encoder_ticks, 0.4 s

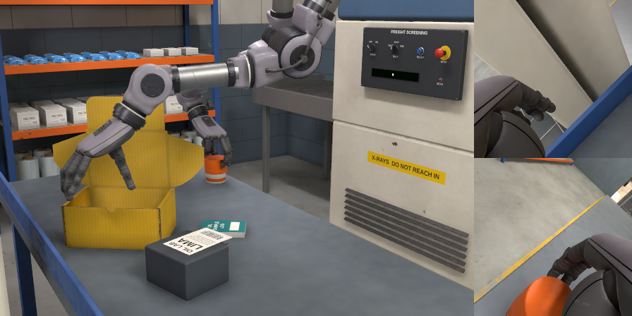R joints -16 24 88 56 -90 -121, 201 -341 67, 0 0 -100, -42 91 0, 70, tips 15 5 124, 24 89 125, 5 89 125, -11 40 66, -27 38 59. L joints 20 -12 65 -15 -49 6, 599 168 179, 0 0 -100, -100 0 0, 96, tips 15 12 123, 26 -105 124, 5 -106 125, -16 -106 122, -40 -102 103. Torso joints 704. Base. Camera 700 1215 505, -33 -91 -26, -94 34 -1
1869,2316,3049,2691,1020,674,70,15,5,124,24,89,125,5,89,125,-11,40,66,-27,38,59,2278,1914,2790,1878,1489,2122,96,15,12,123,26,-105,124,5,-106,125,-16,-106,122,-40,-102,103,704,0,0,2048

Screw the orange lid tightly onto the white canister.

1869,2315,3049,2690,1020,674,63,15,6,124,24,81,125,5,86,126,-11,40,66,-27,38,59,2278,1915,2790,1878,1489,2122,96,15,12,123,26,-105,124,5,-106,125,-16,-106,122,-40,-102,103,704,0,0,2048
